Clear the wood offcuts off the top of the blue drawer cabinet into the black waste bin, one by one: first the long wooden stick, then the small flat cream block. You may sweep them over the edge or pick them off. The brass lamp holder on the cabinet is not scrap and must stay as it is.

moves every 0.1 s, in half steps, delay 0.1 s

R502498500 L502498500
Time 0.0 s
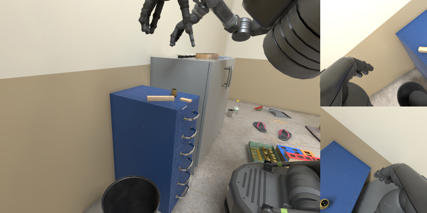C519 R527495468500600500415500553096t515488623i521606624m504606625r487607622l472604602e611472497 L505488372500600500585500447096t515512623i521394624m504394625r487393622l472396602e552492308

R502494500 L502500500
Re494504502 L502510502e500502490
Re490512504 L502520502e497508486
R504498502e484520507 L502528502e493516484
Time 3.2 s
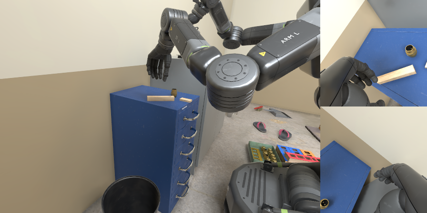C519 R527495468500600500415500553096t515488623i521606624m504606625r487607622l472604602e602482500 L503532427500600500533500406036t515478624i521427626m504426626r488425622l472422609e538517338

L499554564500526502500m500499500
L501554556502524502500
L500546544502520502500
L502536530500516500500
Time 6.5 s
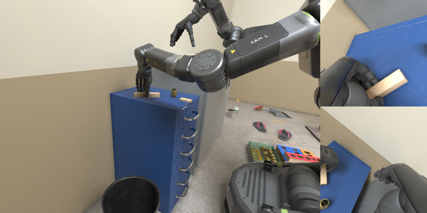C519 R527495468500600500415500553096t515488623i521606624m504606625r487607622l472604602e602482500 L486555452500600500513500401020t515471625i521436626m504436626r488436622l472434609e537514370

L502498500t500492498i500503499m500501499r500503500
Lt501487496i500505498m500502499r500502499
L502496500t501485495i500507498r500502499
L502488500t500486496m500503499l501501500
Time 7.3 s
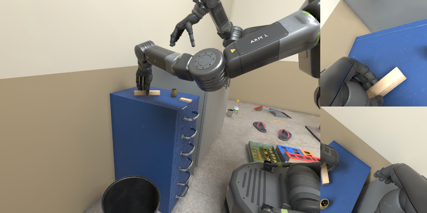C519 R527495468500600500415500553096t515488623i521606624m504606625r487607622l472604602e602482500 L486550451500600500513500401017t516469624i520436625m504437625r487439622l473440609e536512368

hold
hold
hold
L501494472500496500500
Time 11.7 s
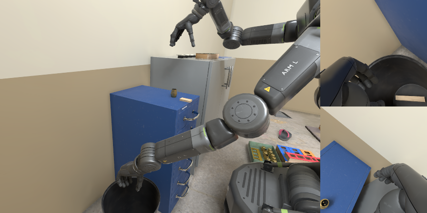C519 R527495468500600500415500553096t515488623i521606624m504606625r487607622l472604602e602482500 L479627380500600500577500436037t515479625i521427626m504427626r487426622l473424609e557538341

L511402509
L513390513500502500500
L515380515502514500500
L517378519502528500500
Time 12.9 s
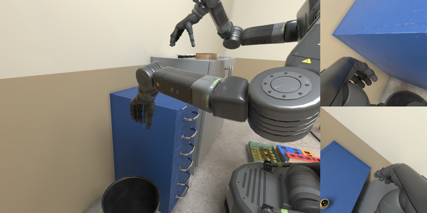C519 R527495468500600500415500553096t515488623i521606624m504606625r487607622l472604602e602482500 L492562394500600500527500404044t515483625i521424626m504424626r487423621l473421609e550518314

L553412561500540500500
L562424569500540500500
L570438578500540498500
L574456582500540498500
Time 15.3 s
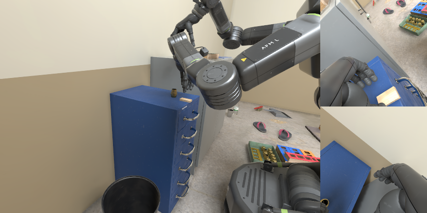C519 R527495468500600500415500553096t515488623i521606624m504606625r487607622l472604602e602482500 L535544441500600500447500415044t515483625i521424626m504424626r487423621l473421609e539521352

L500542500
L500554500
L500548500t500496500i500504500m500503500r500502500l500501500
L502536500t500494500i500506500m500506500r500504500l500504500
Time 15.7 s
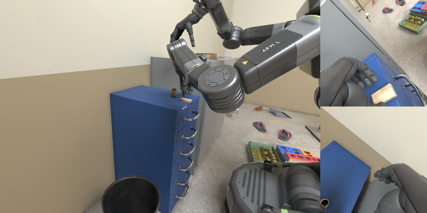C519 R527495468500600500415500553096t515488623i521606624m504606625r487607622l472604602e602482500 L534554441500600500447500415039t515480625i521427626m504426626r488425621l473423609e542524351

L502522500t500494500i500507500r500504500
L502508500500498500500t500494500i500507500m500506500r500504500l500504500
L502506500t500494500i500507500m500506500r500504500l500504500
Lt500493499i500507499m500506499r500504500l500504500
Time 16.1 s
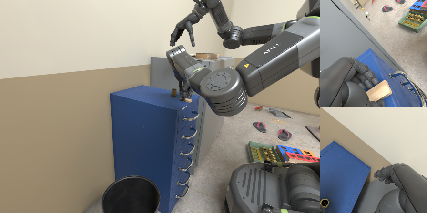C519 R527495468500600500415500553096t515488623i521606624m504606625r487607622l472604602e602482500 L534556441500600500448500415028t515476625i521434626m504433626r488430621l472428609e542525351

Lt500496499i500502499m500506499r500504500l500505500
Lt500493498i500503499m500501499r500506500l500507500
Lt500488498i500505499m501501500r500510500l500509500
L502506498t500483496i500508498m501502499
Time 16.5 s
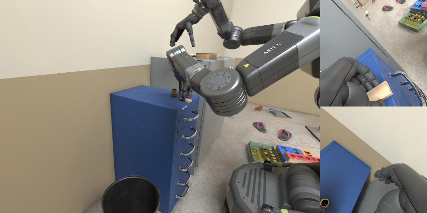C519 R527495468500600500415500553096t515488623i521606624m504606625r487607622l472604602e602483500 L534556441500600500448500415025t515477625i521436626m504436625r488436621l472435610e542525351

Lt501482496i500509498m500503499r500501500
Lr500502499
Lt500483496
L504498498r500502499
L504486498
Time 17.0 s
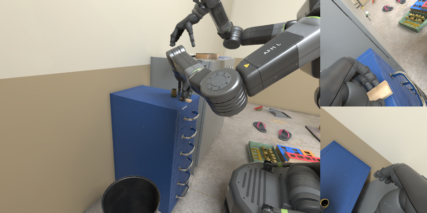C519 R527495468500600500415500553096t515488623i521606624m504606625r487607622l472604602e602483500 L534556441500600500448500415024t516475625i521437626m504436625r487438622l472440609e542525351

L500462496
L496444494
L498456494
hold
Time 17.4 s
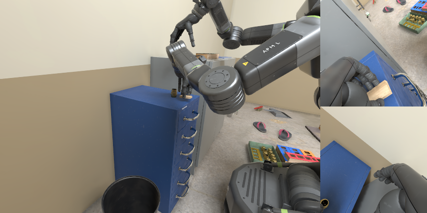C519 R527495468500600500415500553096t515488623i521606624m504606625r487607622l472604602e602482500 L533548440500600500448500415023t515474625i521436626m504435626r488439621l472440609e540522351

hold
L500498500
L498496496
L483494479500490500500
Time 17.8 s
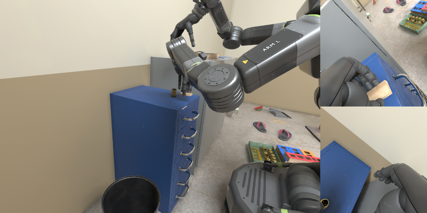C519 R527495468500600500415500553096t515488623i521606624m504606625r487607622l472604602e602482500 L533548439500600500448500415023t515474625i521436626m504435626r488439621l472440609e540522351

L464494458500480500500
L445492437500470500500
L434490425500466500500
L428490420500462502500
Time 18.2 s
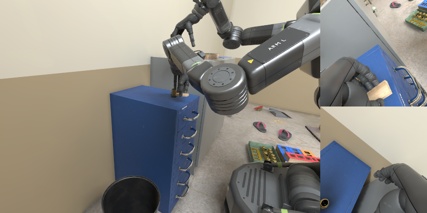C519 R527495468500600500415500553096t515488623i521606624m504606625r487607622l472604602e602482500 L525547430500600500462500408023t515474625i521436626m504435626r488439621l472440609e541520339

L430492420498462500500e506478428
L430498420498462500500
L430506422500464500500
L432522424500464502500
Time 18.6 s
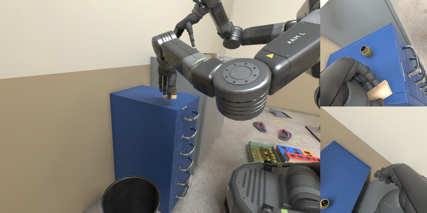C519 R527495468500600500415500553096t515488623i521606624m504606625r487607622l472604602e602482500 L508547411501600500491500400023t515474625i521436626m504435626r488439621l472440609e543517325

L434534425500462502500
L440550431498462500500
L445562437498462500500
L453576446500462502500
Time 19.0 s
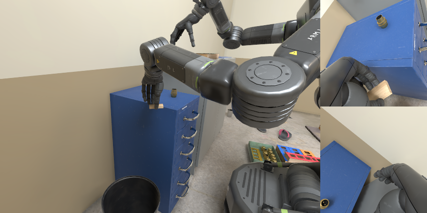C519 R527495468500600500415500553096t515488623i521606624m504606625r487607622l472604602e602482500 L496555398501600500515500401023t515474625i521436626m504435626r488439621l472440609e547517316

L461586454500464502500
L470594464500464502500t502485496i499510496m501505498
L474596469500462502500
L477600473498462502500
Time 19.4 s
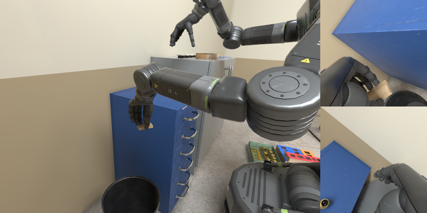C519 R527495468500600500415500553096t515488623i521606624m504606625r487607622l472604602e602482500 L487573389500600500540500409023t515474625i521436626m504436625r488439621l472440609e553522314

L479600475498462500500
L481600477500462500500
L483600479500462502500
L485602481500464502500
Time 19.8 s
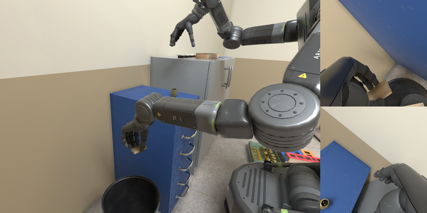C519 R527495468500600500415500553096t515488623i521606624m504606625r487607622l472604602e602482500 L482598383500600500567500425023t516474625i521436625m504436625r488440621l472440609e557530319

L487602485500468502500
L489604489498480502500
L492600492
L494586494
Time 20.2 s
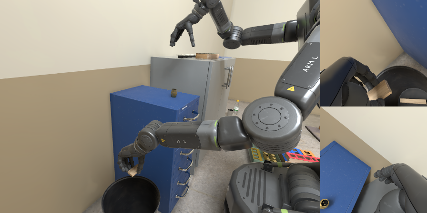C519 R527495468500600500415500553096t515488623i521606624m504606625r487607622l472604602e602482500 L479619380500600500577500436023t516474625i521436625m504436625r488440621l472440609e558536331

L494568496t500489497i500508498m500503499
L496544498t500496500i500503500m500501500
L500526500t500501500i500499500m500499500r500499500l500499500
L502510498t500501500i500499500m500499500r500498500l500498500
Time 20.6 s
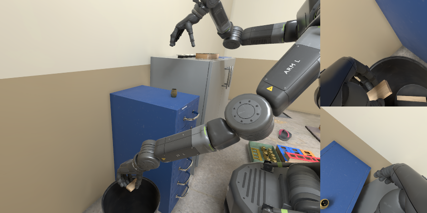C519 R527495468500600500415500553096t515488623i521606624m504606625r487607622l472604602e602482500 L478631379500600500577500436025t515476625i521436626m504435626r488440621l472440609e555537343

L504502500500500500500t500501500i500498500m500498500r500497500l500497500
Lt500502500i500498500m500497500r500497500l500497500
Lt500505500i500494500m500494500r500493500l500493500
Li500492500m500493500r500489500l500490500
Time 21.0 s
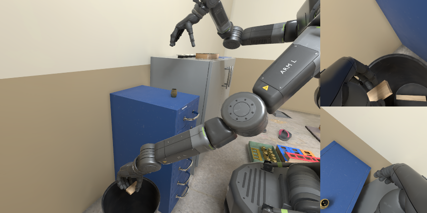C519 R527495468500600500415500553096t515488623i521606624m504606625r487607622l472604602e602482500 L478632379500600500577500436030t515477625i521433626m504432626r488436621l472437609e555537345

Ll501490500
Lt500501500l500492500
Lr500498501
L502494500t500499500
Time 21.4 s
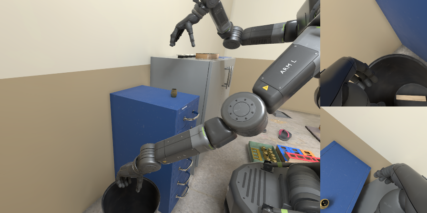C519 R527495468500600500415500553096t515488623i521606624m504606625r487607622l472604602e602482500 L478632379500600500577500436040t515481625i521426626m504426626r488426621l472424610e555537345

L502492502
hold
hold
hold
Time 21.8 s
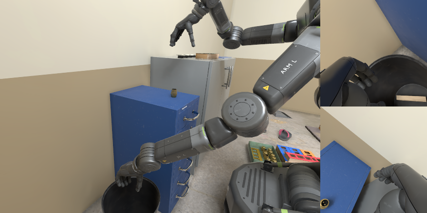C519 R527495468500600500415500553096t515488623i521606624m504606625r487607622l472604602e602482500 L478631379500600500577500436039t515480625i521426626m504426626r488425622l472424610e555537344

L504470498t500504499i500496499m500496499r500496500l500496500
L506442496t500510500i500491500m500490500r500491500l501491500
L510416493t500511500i500490500m500489500r500490500
L512406495m500493500
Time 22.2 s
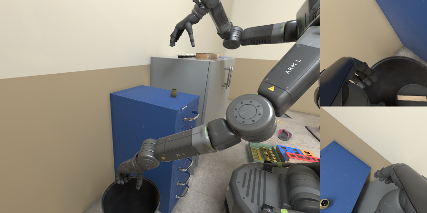C519 R527495468500600500415500553096t515488623i521606624m504606625r487607622l472604602e602482500 L479624379500600499577500436052t515487625i521419626m504419625r487419622l472417610e558536332

L512408495l500496500
L510422499
L506442500
L504460500l500499500
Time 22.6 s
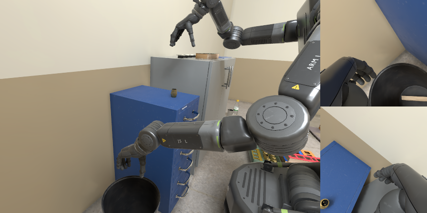C519 R527495468500600500415500553096t515488623i521606624m504606625r487607622l472604602e602482500 L480606378499600499577500436062t515492625i521415626m504415625r487415622l473412609e560532320

L504478500l499498499
hold
hold
Ll500498499
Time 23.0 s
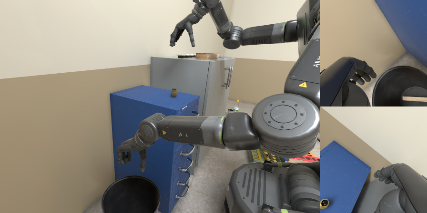C519 R527495468500600500415500553096t515488623i521606624m504606625r487607622l472604602e602482500 L481604377500600499577500436062t515492625i521415626m504415625r487415622l472413610e560532319

Ll500498499
hold
L500498502l499498499
Ll499497499
hold
L502498500
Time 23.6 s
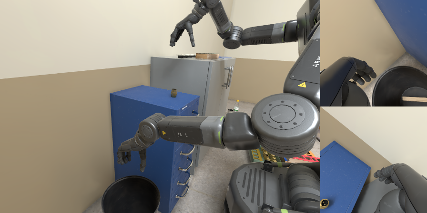C519 R527495468500600500415500553096t515488623i521606624m504606625r487607622l472604602e602482500 L481604378500600500577500436062t515492625i521415626m504415625r487415622l473415610e560532319

hold
hold
hold
hold
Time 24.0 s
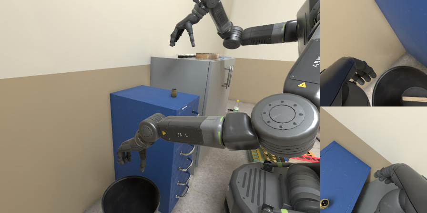C519 R527495468500600500415500553096t515488623i521606624m504606625r487607622l472604602e602482500 L481604378500600500577500436062t515492625i521415626m504415625r487415622l473415610e560532319

hold
hold
hold
hold
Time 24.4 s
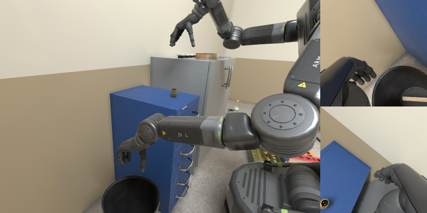C519 R527495468500600500415500553096t515488623i521606624m504606625r487607622l472604602e602482500 L481604378500600500577500436062t515492625i521415626m504415625r487415622l473415610e560532319

done
